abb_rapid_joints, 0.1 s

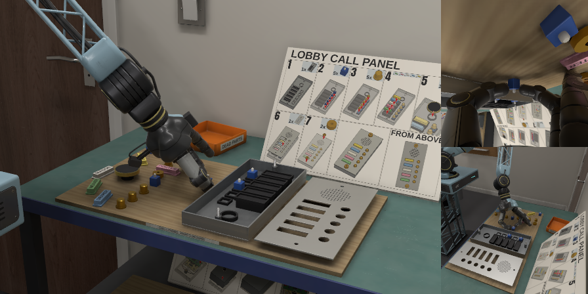R joints -38 54 -56 132 -40 -23 12, 643 -183 29, 44 -40 -80, 77 63 11, 17, tips 0 -22 158, 30 106 172, 0 19 160, -30 95 176. Torso joints 529. Camera -432 -747 557, 84 41 -35, 44 -90 1
MoveAbsJ [-38.4,54.1,-55.9,132.1,-40.0,-23.2,11.9], vmax, fine, tool0;
g_MoveTo 17.4;
Set_thumb [0.0,-22.1,157.8];
Set_index [30.3,105.9,171.7];
Set_middle [0.0,18.7,159.8];
Set_ring [-30.3,95.0,175.6];
Set_torso [529.1];

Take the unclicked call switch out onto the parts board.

MoveAbsJ [-38.3,54.2,-55.7,132.0,-40.0,-23.2,11.9], vmax, fine, tool0;
g_MoveTo 2.7;
Set_thumb [0.0,-19.1,156.4];
Set_index [30.3,108.2,170.1];
Set_middle [0.0,14.1,158.0];
Set_ring [-30.3,94.7,175.7];
